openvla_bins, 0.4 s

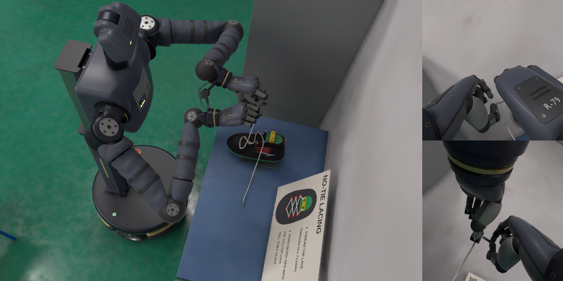R 164 -77 1403, 89 25 39, 46 -35 -82, 0, tips 17 37 106, 19 52 108, 6 45 64, -10 42 57, -22 42 52. L 166 -115 1415, 57 65 50, -75 16 64, 4, tips 17 -33 107, 18 -62 108, 6 -43 74, -10 -40 66, -21 -39 59. Base. Camera 1637, 4 -49 -87

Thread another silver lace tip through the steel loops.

128 128 128 128 128 128 0 128 128 128 128 128 128 128 128 128 128 128 128 128 128 128 129 141 129 131 127 127 11 128 128 128 128 128 128 128 128 128 128 128 128 128 128 128 128 128 128
